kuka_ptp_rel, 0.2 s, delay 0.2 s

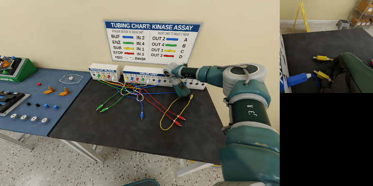R joints 94 45 -119 70 -93 100 7, 543 -404 -4, 19 -26 -95, -91 -40 -7, 1, tips 19 35 106, 19 57 107, 6 44 65, -10 41 57, -21 41 52. Torso joints 654. Base. Head -12 46. Camera 132 -20 527, 68 -14 -72, -20 -98 0

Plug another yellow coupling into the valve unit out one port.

PTP_REL {A1 2.61, A2 0.50, A3 0.37, A4 2.38, A5 -0.14, A6 2.50, A7 0.05}
GRIP(0.0)
